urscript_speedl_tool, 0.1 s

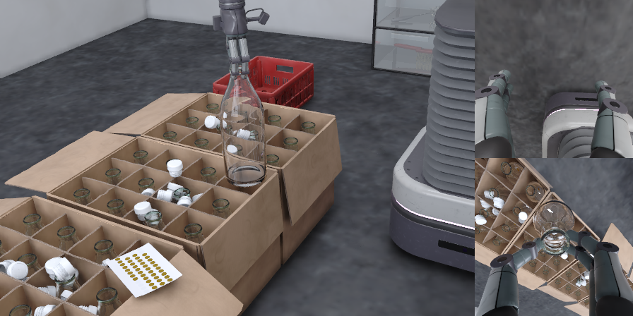R -31 485 1333, 0 100 -1, 22 -1 -98, 30, tips 0 -23 145, 12 25 146, -12 22 146. L 597 752 969, 0 100 0, -85 0 52, 126, tips 0 75 145, 12 -74 147, -12 -74 147. Camera 1099, -3 48 88, 100 6 0

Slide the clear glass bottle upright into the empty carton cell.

speedl(in_tool([0.005, 0.006, 0.017, 0.00, 0.00, 0.00]), a=5) # right
rq_move(224) # right
set_thumb([0.000, 0.000, 0.000]) # right
set_index([0.000, 0.000, 0.000]) # right
set_middle([0.000, 0.000, 0.000]) # right
speedl(in_tool([0.000, 0.000, 0.000, 0.00, 0.00, 0.00]), a=5) # left
rq_move(0) # left
set_thumb([0.000, 0.000, 0.000]) # left
set_index([0.000, 0.000, 0.000]) # left
set_middle([0.000, 0.000, 0.000]) # left
